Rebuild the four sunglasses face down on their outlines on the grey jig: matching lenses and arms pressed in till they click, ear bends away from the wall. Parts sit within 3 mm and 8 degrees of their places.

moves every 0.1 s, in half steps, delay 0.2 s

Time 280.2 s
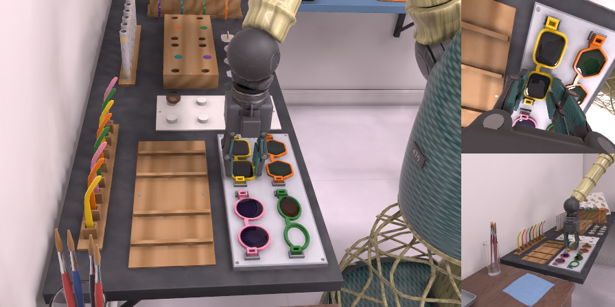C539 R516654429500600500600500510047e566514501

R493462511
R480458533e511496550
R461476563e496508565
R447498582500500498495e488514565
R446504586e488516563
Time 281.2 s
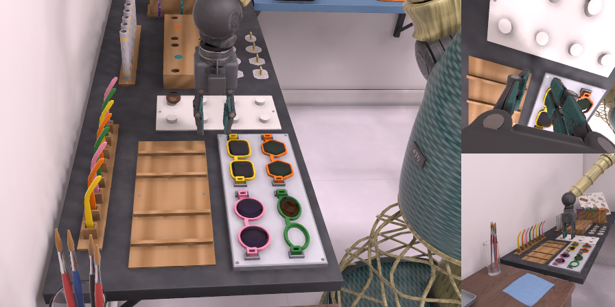C539 R497648458501600499599499510042e564519528

R446502584e493522550
R446504584e493522548
R446504584e494522546
R453502572e493520539
R468500552
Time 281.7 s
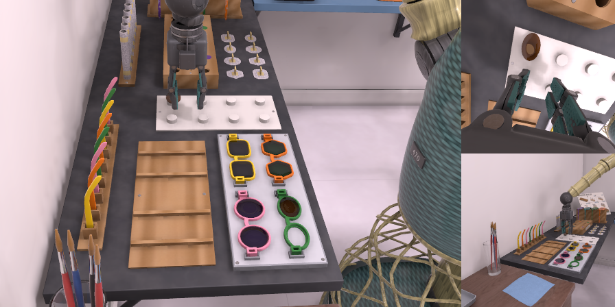C539 R482648481501600500600499509042e562526543

R481500531
R492500510
R498500502
hold
hold
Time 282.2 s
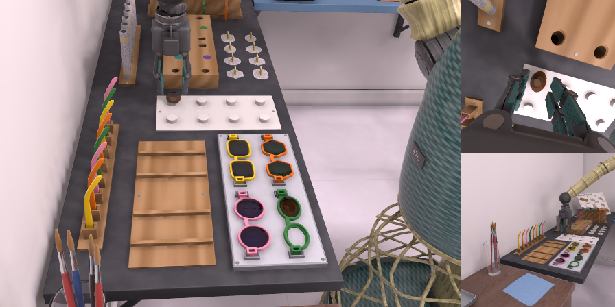C539 R476649491501600500600499509042e561528547

R502514498
R504528499500500502500
R504530499
R502522498
R500512498
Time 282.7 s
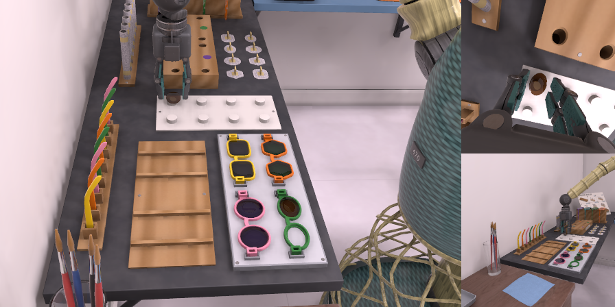C539 R476653491500600500600500509042e560528546

hold
hold
hold
R500500500500500500487
hold
hold
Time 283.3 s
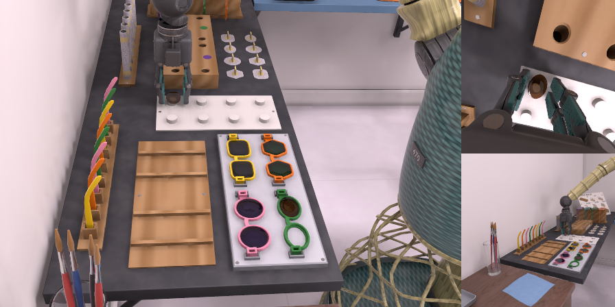C539 R476655491500600500600500509040e559529546

hold
R503484495e506498508
R510456484e520488504
R523450460e525476487
R540470429e517472463
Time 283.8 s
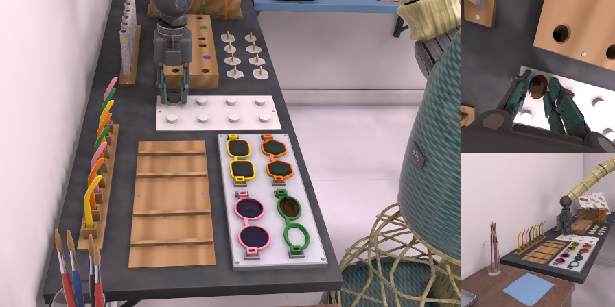C539 R477651490500600500600500509033e561528546

R551492409e508472446
R554498406e507474442
R558498404e505476442
R558500404e505478442
R557500402e505480440
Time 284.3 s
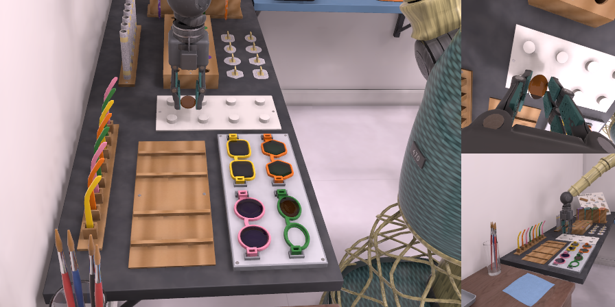C539 R489647470499600500600501509033e564520532

R557500402e506482436
R556498404e506484436
R556500406e506486436
R556500404e509488432
R554498404e509490432
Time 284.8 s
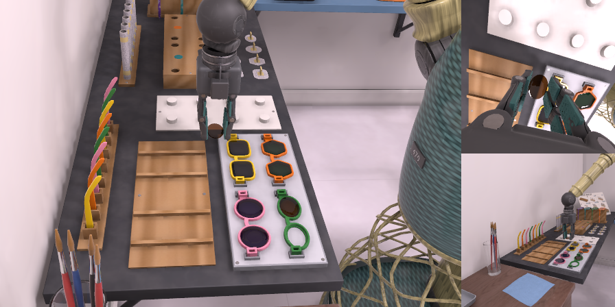C539 R505647444499600501600501509033e566514513

R557498402e509490430
R556500404e509492430
R557500402e511496431
R554498404e513498431
R554498404e516498430
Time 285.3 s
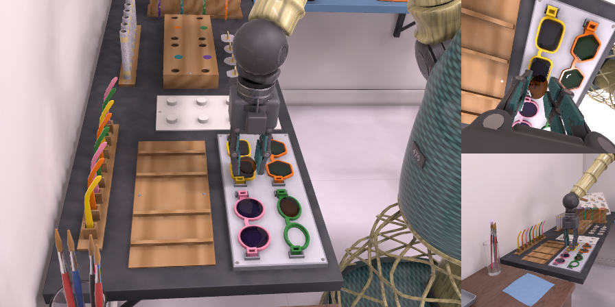C539 R522647415500600501600500509033e570512493

R556500404e516500430
R553506409e513504431
R547514418e509508434
R534524442e501512449
R514532472
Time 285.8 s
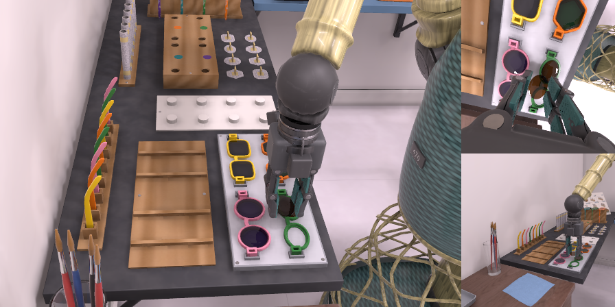C539 R536648393499600501600500509033e575512473

R501524494
R498510502
hold
hold
R500500502500500500510
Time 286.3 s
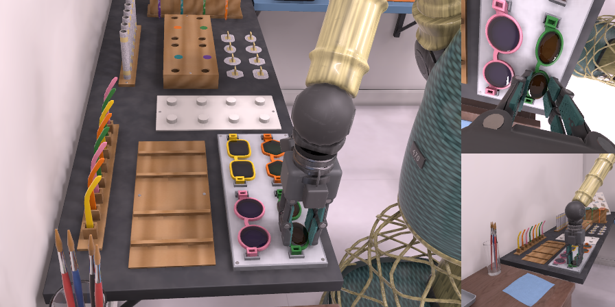C539 R539653387500600500600500509033e574514468

R500500502500500500507
hold
hold
R500496500
R500480502
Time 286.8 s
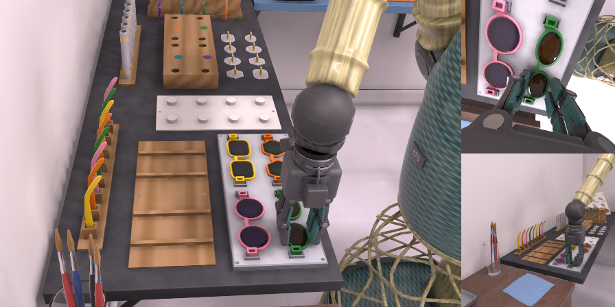C539 R539653387500600500600500509040e574514468

R497464505500498500500
R494470507502486502500
R497486505503474505515e493500515
R497498503505468505500
R497498503505464505500
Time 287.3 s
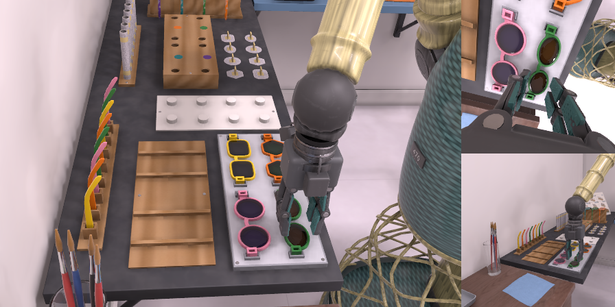C539 R538648388498600501598502519040e574512473

R497498505505462505500
R497498505505462505500e490504510
R497500505505462505500
R497500505505462505500e490504510
R497500505505464507500
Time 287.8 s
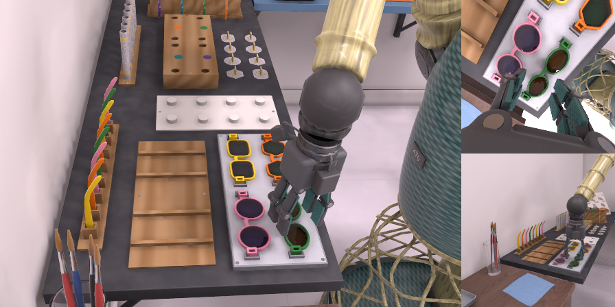C539 R537647390493600503587505549055e572513475

R497500505505462507500e492504510
R497500505505462505500
R494500507505462505500
R494502507505462505500e489502512
R497502505505464507500e487504513
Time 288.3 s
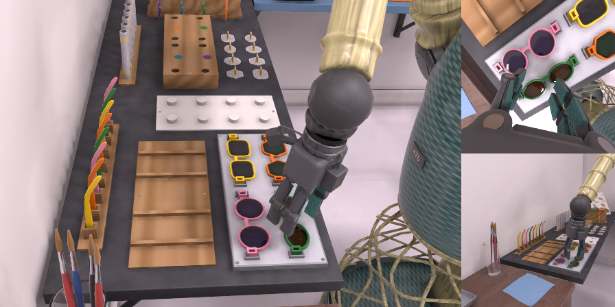C539 R535647391485599504561506579055e569514478

R495502505505464507500
R494502507505464505500
R497500505505462505500
R497502505505462505500e490504516
R496502507505462505500
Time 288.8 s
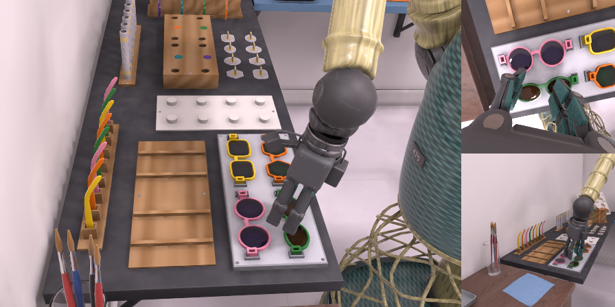C539 R534648393479598502533505594055e566515482

R494502507505462507500e487506520
R494500507505464507500e487506520
R497502505505466505500e488506518
R499502504503478503500
hold
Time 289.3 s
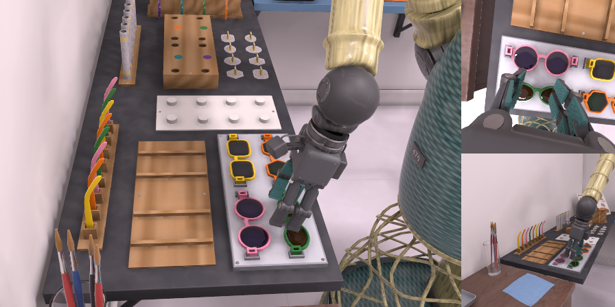C539 R533648395473596498497501600055e563516488

hold
hold
R496514499
R494528499
R497532497
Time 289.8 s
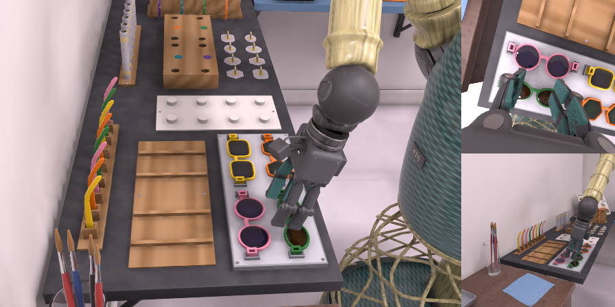C539 R533650395472596497491500600055e563517487

R500528500502500500500e490508481
R502532500
R500540500
R500540502
hold
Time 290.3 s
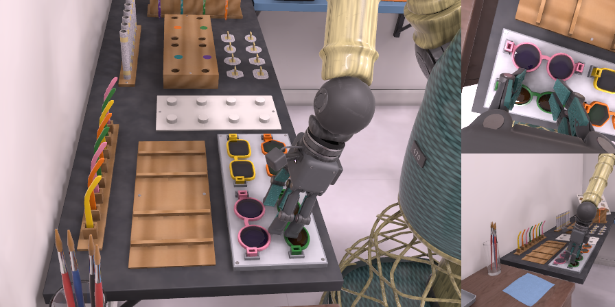C539 R532653395473596498491500600058e561518485

hold
R502512500
R501488506500500502505
R499474533e513486542
R496468563e511486572
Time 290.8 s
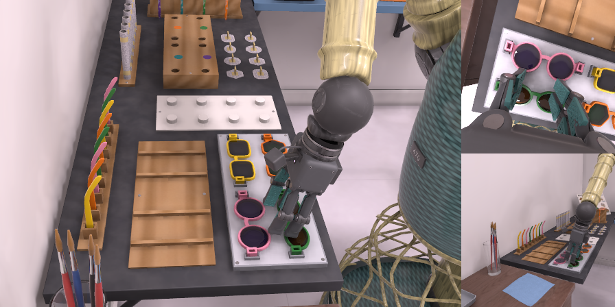C539 R532652395473596498491500600055e562518486

R493480585e512486585
R494494591e512492585
R494500593e512494585
R494502593e514498583
R493502595502498500500e516500585
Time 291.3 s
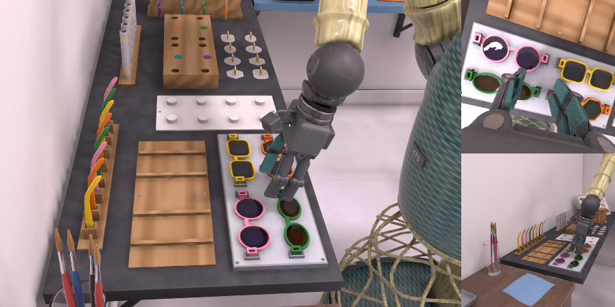C539 R531648416473596497491500600055e565515508

R494502589e517504582
R494500570
R497500549
R499500522
hold
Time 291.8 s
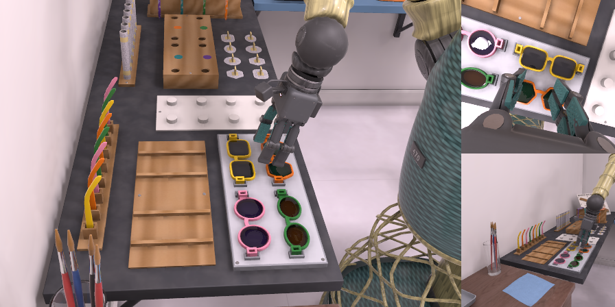C539 R529648437472596497490500599055e569516528

hold
hold
R496514499
R494530499
R497534497500502498500e480508481
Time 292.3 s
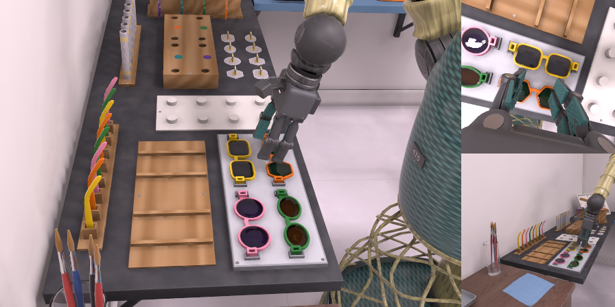C539 R529649438472596498490500599055e569516527

R500528500e480508487
R500530502
R502538502
R502538500
hold
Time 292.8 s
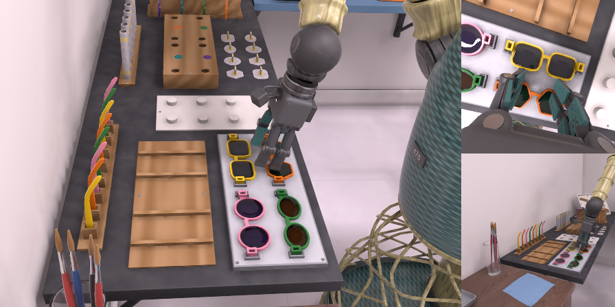C539 R528653438473596498490499600058e566517525

hold
R500504502
R491476502498500502505e514498522
R453470498499500504510e495508523
R419478494e468522515
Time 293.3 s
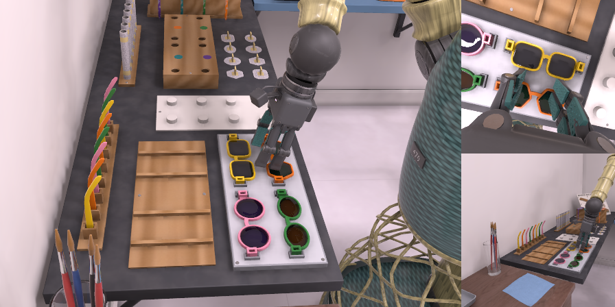C539 R527651438473596498490500600054e567517527

R415496493500500500500
R435502496500500500490
R468498497
hold
hold
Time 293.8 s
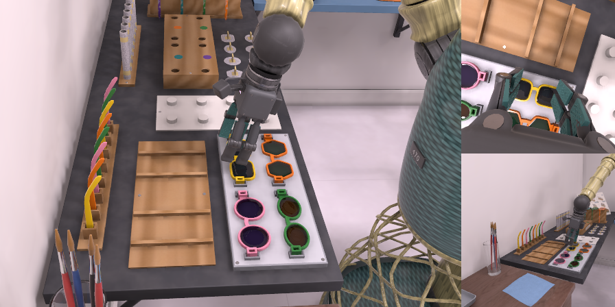C539 R510649437473596498490500600055e560522528

hold
hold
R500500500
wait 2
R498514500
R498528498498500500500
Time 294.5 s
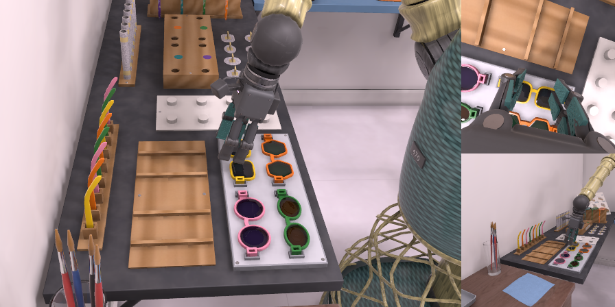C539 R510649437473596498490500600055e560521528

R498532498e482510490
R500528500e484510490
R500532500
R500540500
R500540500
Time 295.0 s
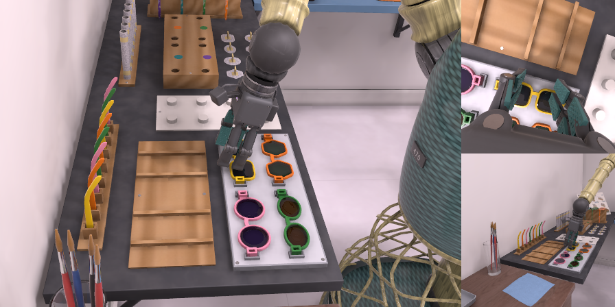C539 R510653436473596497490500600057e557523526

hold
hold
R500512502
R501488496500500502505e509496506
R503476468
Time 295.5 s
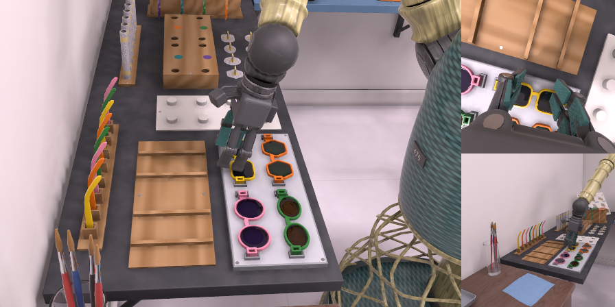C539 R510653436474596497490500600055e558523526

R506470436
R509482414e491490432
R510494408e483498422
R510502408e483502418
R511502406e485502419
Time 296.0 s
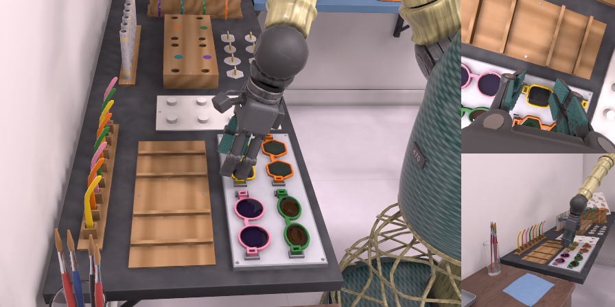C539 R512648417473596498491500600055e556521513

R511500406e487506419
R509502414e490506426
R509502432e494508443
R507500452
R503500476
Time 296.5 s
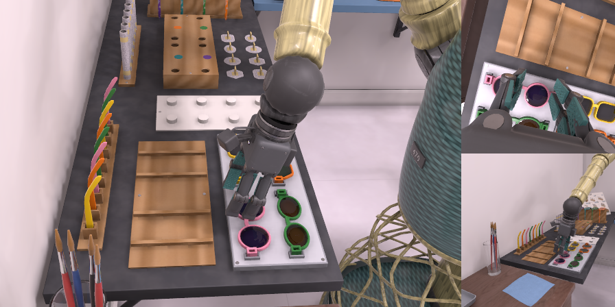C539 R514649396473596498491499600055e554523492

hold
hold
R500500500
R500502498
R497514497
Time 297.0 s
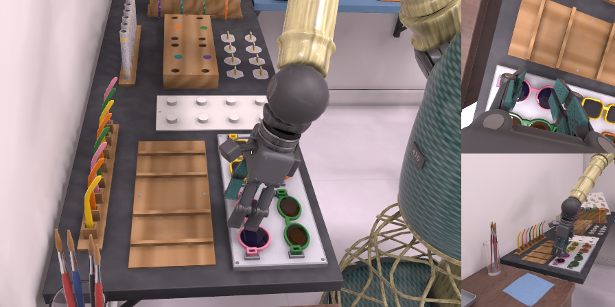C539 R515649393473596497491500600055e554523490

R494528499
R496532499
R500526498e492508488
R500532500500500502500e491508486
R500540500
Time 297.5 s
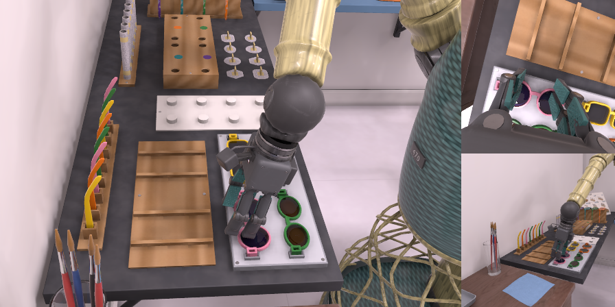C539 R514652393473596497490500600056e552524487

R500540500
hold
hold
R500510500
R496482501498500502505
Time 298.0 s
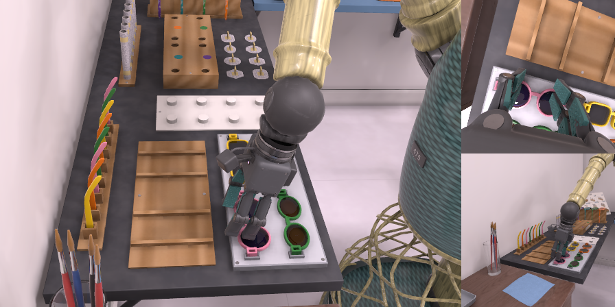C539 R514653393473596498490500600058e551525487

R464466504498500500500e489506530
R431458507499500494490e462524541
R410472509500500490465e449538536
R402482509502500492500e449546527
R402484509502500492500e451548520
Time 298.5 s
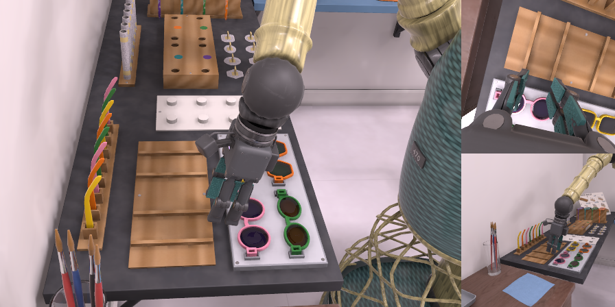C539 R501646394477597497490501600031e546529494

R402484509500500492500e454546514
R402486507500500492500e456546506
R403486505501500494500e459548499
R401490502501500496500e461546489
R402494499500500498500e465546482
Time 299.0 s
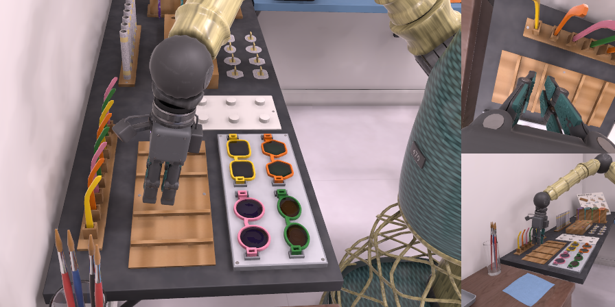C539 R474641396485599498490500600020e533542498

R411498494e470542477
R420500492
R436500494
R452500495
R474500496
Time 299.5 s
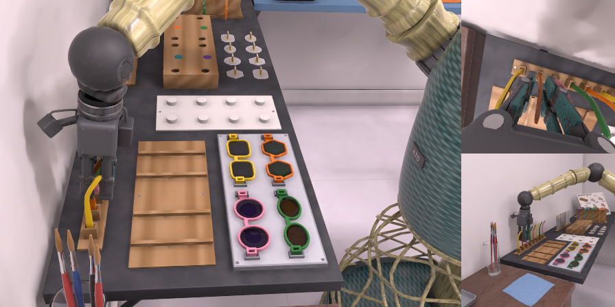C539 R450641395487599498490500600020e525554492

hold
hold
hold
R500500500500498500480
hold
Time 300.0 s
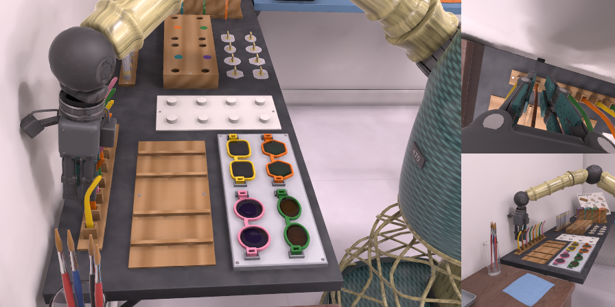C539 R448641394486599498490500600020e524555490

R500498500500500500500
hold
R502496498
R502476498
R500454498e507488506
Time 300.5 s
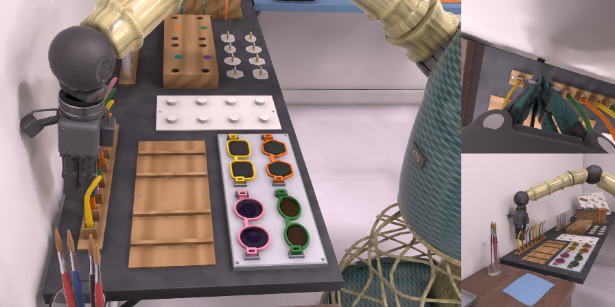C539 R447640394486599498490500599004e524555490

R500446500
R504458501
R530478503
R562492506e523468528
R585496513e530458541
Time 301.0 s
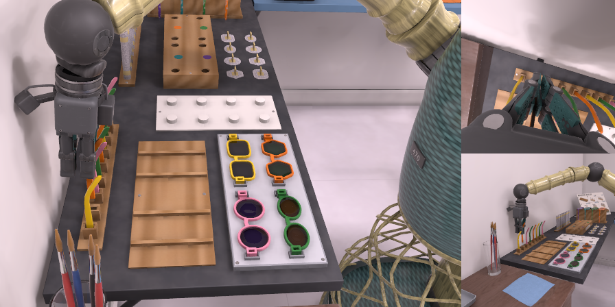C539 R450630395486599498490500599004e527550491

R596500521e535454547
R599502532e537454553
R597504542e538460558
R596504548e540462560
R595504550e540464558
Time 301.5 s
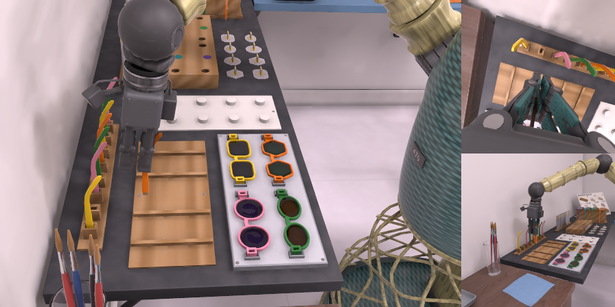C539 R475630402485599498490500599004e537538505

R593504550e541466556
R595504550e541468554
R594504546e542470548
R598504540e544472543
R600506531e544474534
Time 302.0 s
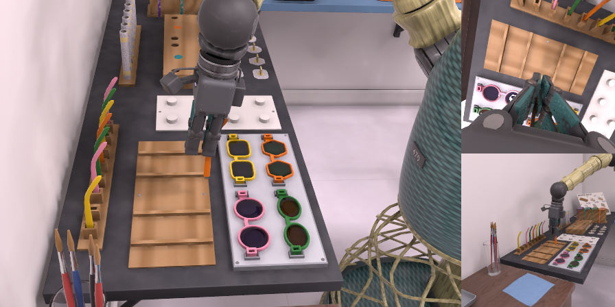C539 R501631415485599498489501599004e549528520

R600506522e542474524
R581504514e532480513
R560502507e521486509
R532502503
hold
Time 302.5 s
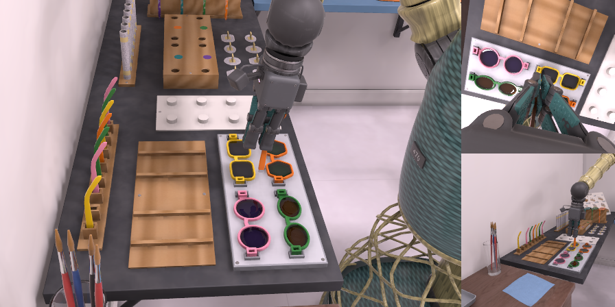C539 R524633421485599498490500599004e559521526

hold
hold
R516504500
R531510501500502500500
R525512499
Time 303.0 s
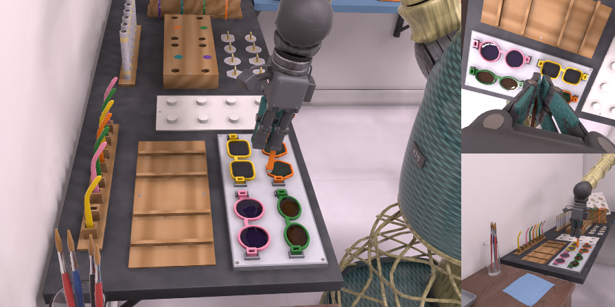C539 R527634421486599498490500599004e560521526

R513514499
R504518501500500498500
R500518500
R500520500e490506492
R500522498e488506491
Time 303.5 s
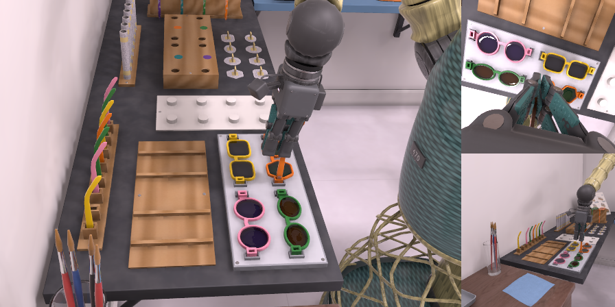C539 R530638421487599499490500600004e560520523

R500518500e494504492
Re497502493
hold
hold
R502508500
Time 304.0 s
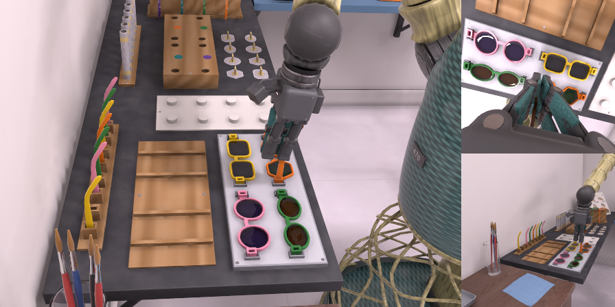C539 R530638421487599499490500600004e559520523

R502502500500500502514
R502500500
hold
R500498500500500500500
R494498499
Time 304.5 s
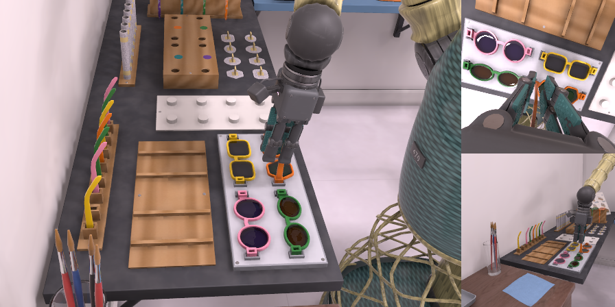C539 R530639421486599499490500600020e560520523

R466500496e482512498
R436500494e468522497
R410502492e460530495
R397502491e457534490
R391504494e453536490
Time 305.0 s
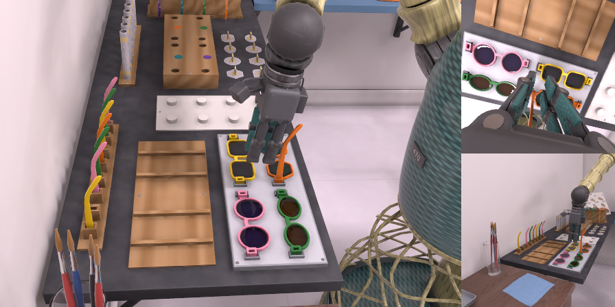C539 R517638420487599499490500600020e554524523

R388506495e454536488
R390506496e456538486
R390506496e457538482
R388506495e457540480
R390506496e458542478
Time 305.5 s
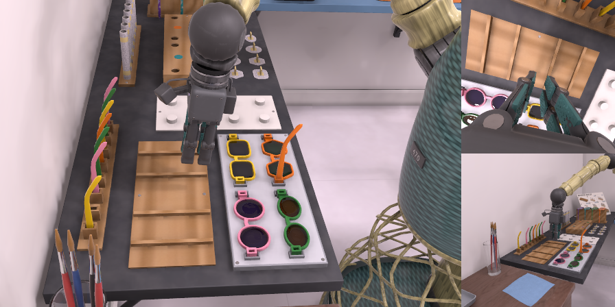C539 R487640418487599499491500600020e541535519

R391504494e459544474
R391502494e459542470
R397502491e462542469
R408502492e466538468
R424500491e474532472
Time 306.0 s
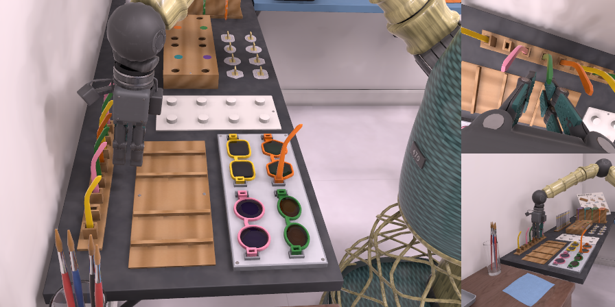C539 R458641417488599499491500600020e530547512

R444498494e481524477
R470498495
R490498498
hold
hold
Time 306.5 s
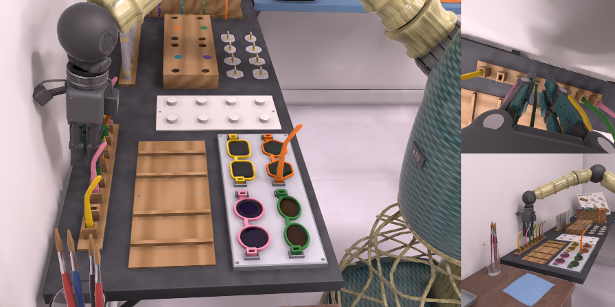C539 R445641416487599499491500600020e525553507

R500500500500500500480
hold
hold
hold
R500496498
